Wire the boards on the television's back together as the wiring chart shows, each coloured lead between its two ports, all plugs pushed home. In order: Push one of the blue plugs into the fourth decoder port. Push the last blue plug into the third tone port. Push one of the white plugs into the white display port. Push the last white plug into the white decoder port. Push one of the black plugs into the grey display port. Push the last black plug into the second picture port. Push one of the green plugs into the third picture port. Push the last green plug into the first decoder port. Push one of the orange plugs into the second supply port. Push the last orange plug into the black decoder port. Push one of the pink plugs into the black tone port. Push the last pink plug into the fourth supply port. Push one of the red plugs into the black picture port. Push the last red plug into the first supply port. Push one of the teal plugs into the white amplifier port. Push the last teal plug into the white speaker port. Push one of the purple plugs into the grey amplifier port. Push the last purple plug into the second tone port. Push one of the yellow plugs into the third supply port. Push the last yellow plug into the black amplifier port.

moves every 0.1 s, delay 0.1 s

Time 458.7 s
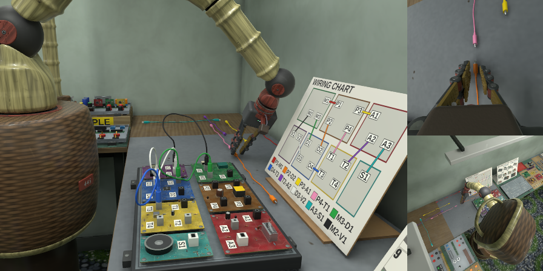C516 R528584518466582545594531516021e475455477

R498501503
R497501503
R497501503
R497500503
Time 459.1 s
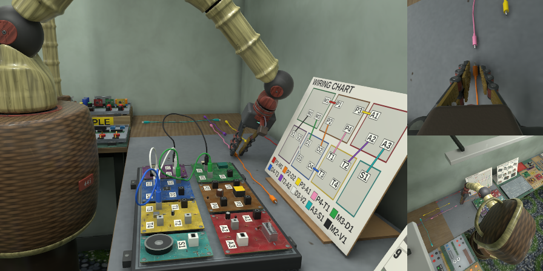C516 R527586519466582545594531516021e475455478

R499498499
hold
R499498498
hold
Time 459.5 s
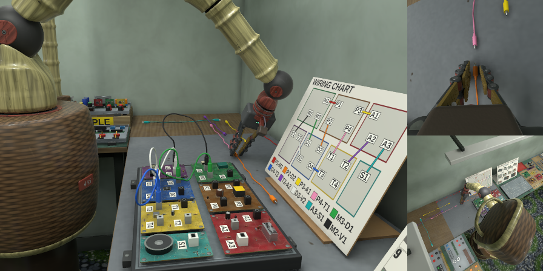C516 R528586519466582545594530515021e475455478

hold
hold
R499500499500499500486
R499501499
hold
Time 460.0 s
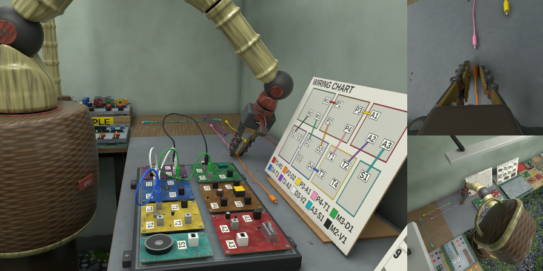C516 R528586519466582545594530516021e475456478

hold
hold
hold
R498499500
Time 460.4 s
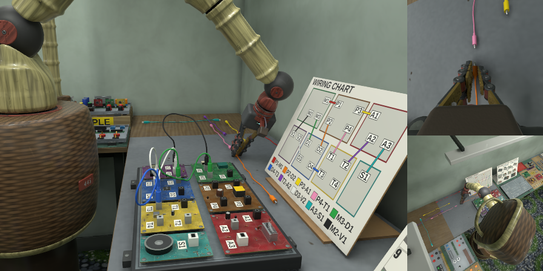C516 R528586519465582545594530516011e475456478

hold
hold
R498492500
R498484500
R499474499
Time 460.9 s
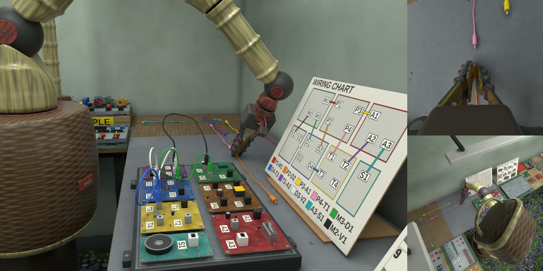C516 R527586519465582545594531516011e475455478

R499468498
R499461498
R499456497499502501500
R500454497494510505500
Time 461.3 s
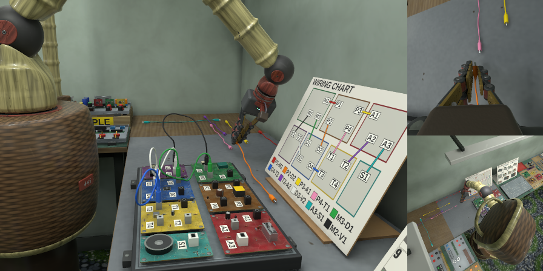C516 R527573519466583545594530516011e471447478

R498454498489518508500
R498456498486523509500
R499457498485525510500
R499460498485526510500
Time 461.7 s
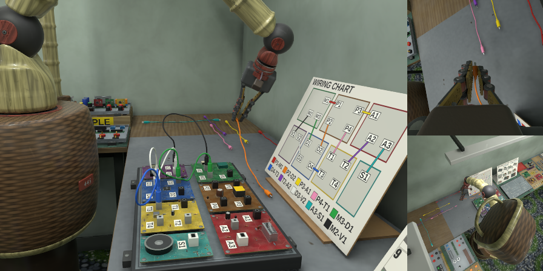C516 R528554518469586541591539488011e463433478

R499462498485527509500
R498465498485529508500
R498465499486529507500
R498466499486529506500
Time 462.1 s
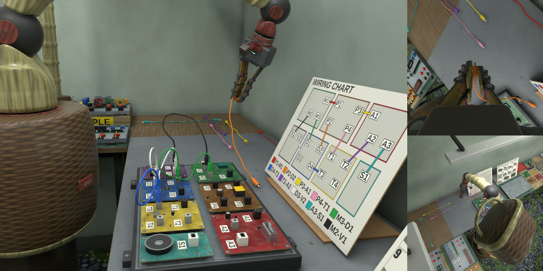C516 R528538517473591533572542444011e456422479

R499466498487530505500
R498468498487530504500
R498468498488530504500
R499468497488531503500
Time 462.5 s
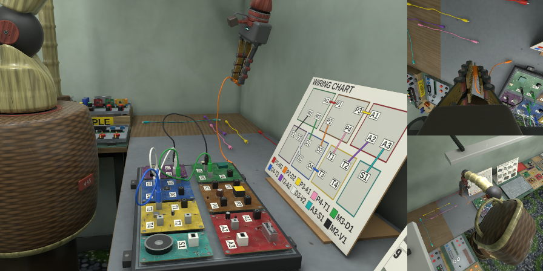C516 R527524517479595525536531412011e448413480

R499469496489531503500
R499468495490531502500
R500468494490532501500
R501467492490532499500
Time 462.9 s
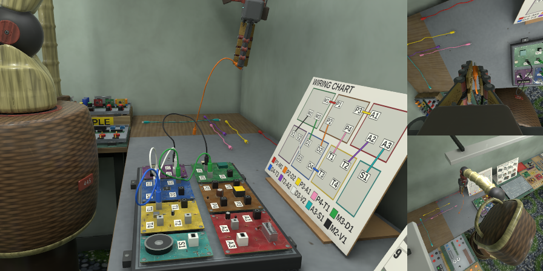C516 R528511515485597516490515402011e441407481

R502468489491532499500
R504473483492532498500
R507480477492531498500
R510492471493530497500
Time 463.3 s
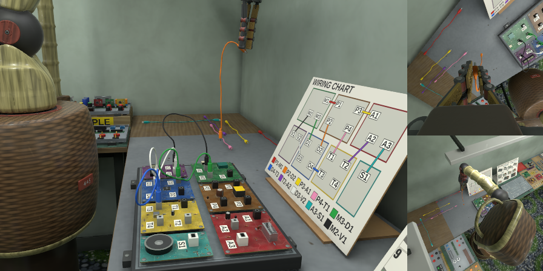C516 R529498511493599508445503417011e435402480

R512502467494528497500
R512508466496521497500
R513510467497513498500
R511511470498506499500
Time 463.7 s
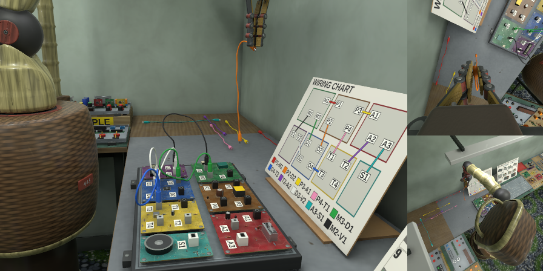C516 R535498497499600501416500445011e435402477

R510510473499502499500
R507508479
R504505485
R501502491
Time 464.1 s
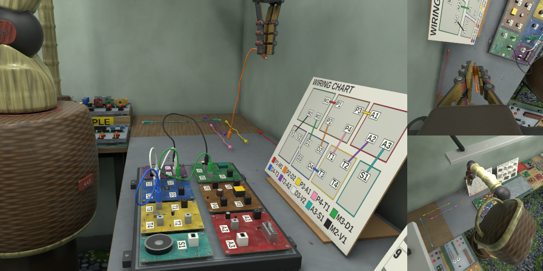C516 R540504486500600500413499450011e439404474

hold
hold
hold
hold
